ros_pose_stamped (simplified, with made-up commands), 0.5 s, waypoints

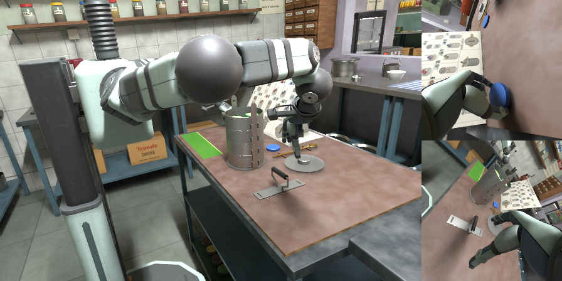R 443 -308 976, 1 0 -100, 37 93 1, 81, tips 13 -10 103, 20 89 104, 5 90 105, -8 34 55. L 603 396 812, 25 14 -96, -51 86 -1, 34, tips 12 -7 105, 13 -69 105, 5 -36 59, -8 -34 53. Base. Camera 32 -829 1268, 32 87 -37, 92 -37 -9
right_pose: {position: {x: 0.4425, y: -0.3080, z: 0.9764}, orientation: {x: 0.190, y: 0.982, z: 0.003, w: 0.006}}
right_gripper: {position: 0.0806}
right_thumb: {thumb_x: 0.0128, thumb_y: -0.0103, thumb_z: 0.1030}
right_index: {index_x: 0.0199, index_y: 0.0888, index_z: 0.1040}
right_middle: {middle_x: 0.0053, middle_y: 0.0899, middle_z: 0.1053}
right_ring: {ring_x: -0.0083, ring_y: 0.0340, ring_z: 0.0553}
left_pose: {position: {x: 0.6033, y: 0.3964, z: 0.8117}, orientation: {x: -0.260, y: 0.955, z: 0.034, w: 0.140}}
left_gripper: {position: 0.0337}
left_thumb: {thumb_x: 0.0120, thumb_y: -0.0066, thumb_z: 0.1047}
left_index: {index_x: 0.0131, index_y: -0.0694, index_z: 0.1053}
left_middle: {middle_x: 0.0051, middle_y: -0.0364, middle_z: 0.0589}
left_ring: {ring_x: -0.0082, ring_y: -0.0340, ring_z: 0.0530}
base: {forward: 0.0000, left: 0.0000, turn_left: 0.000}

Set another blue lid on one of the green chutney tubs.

right_pose: {position: {x: 0.4418, y: -0.3084, z: 0.9766}, orientation: {x: 0.190, y: 0.982, z: 0.004, w: 0.006}}
right_thumb: {thumb_x: 0.0125, thumb_y: -0.0111, thumb_z: 0.1033}
right_index: {index_x: 0.0199, index_y: 0.0887, index_z: 0.1041}
right_ring: {ring_x: -0.0083, ring_y: 0.0340, ring_z: 0.0554}
left_pose: {position: {x: 0.5941, y: 0.3224, z: 0.8827}, orientation: {x: -0.220, y: 0.965, z: 0.028, w: 0.141}}
left_gripper: {position: 0.0188}
left_thumb: {thumb_x: 0.0136, thumb_y: -0.0252, thumb_z: 0.1025}
left_index: {index_x: 0.0137, index_y: -0.0513, index_z: 0.1032}
left_middle: {middle_x: 0.0052, middle_y: -0.0364, middle_z: 0.0546}
left_ring: {ring_x: -0.0082, ring_y: -0.0341, ring_z: 0.0501}
base: {forward: 0.0001, left: 0.0002, turn_left: 0.000}
